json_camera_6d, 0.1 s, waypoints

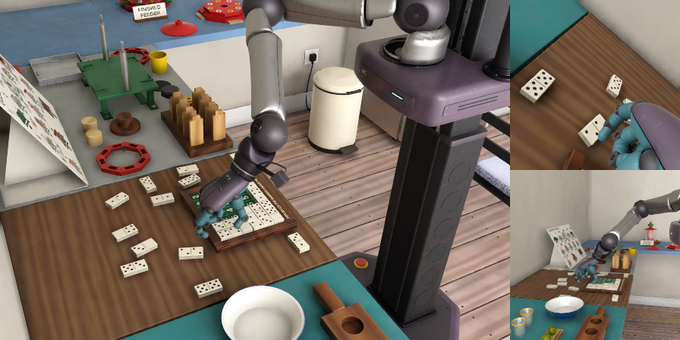R -71 130 1229, -3 81 59, -89 25 -38, 39, tips 15 10 115, 15 83 115, 6 44 71, -10 41 62, -22 40 56. Base. Camera 869, 3 -81 -58
{"arm": {"position": [-0.071, 0.130, 1.229], "rotation": [0.451, 0.532, -0.717, -0.892, 0.246, -0.379], "gripper": 0.039, "thumb": [0.015, 0.010, 0.115], "index": [0.015, 0.083, 0.115], "middle": [0.006, 0.044, 0.071], "ring": [-0.010, 0.041, 0.062], "little": [-0.022, 0.040, 0.056]}, "base": [0.000, 0.000, 0.000]}

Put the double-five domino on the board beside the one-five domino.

{"arm": {"position": [-0.077, 0.152, 1.197], "rotation": [0.457, 0.531, -0.713, -0.889, 0.248, -0.385], "gripper": 0.039, "thumb": [0.015, 0.010, 0.115], "index": [0.015, 0.084, 0.115], "middle": [0.006, 0.043, 0.074], "ring": [-0.010, 0.041, 0.065], "little": [-0.021, 0.040, 0.058]}, "base": [0.000, 0.000, 0.000]}
